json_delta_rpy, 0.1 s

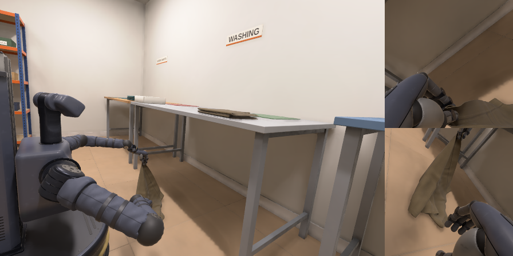R 447 -39 198, 15 17 -97, 64 73 23, 42, tips 15 18 124, 21 76 126, 4 76 125, -12 77 122, -28 79 109. L 652 373 333, 21 -1 -98, -98 4 -21, 0, tips 16 -38 126, 18 -53 126, 5 -50 127, -13 -47 121, -28 -49 109. Base. Camera 26 -926 879, 64 75 -16, 77 -64 8

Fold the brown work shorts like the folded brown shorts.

{"right": {"position": {"x": -0.7, "y": 1.8, "z": 0.6}, "rotation": {"roll": 0.3, "pitch": -0.1, "yaw": 0.3}}, "left": {"position": {"x": -0.1, "y": 8.5, "z": 0.2}, "rotation": {"roll": 0.0, "pitch": 0.0, "yaw": -0.6}, "grip": 0.01}}
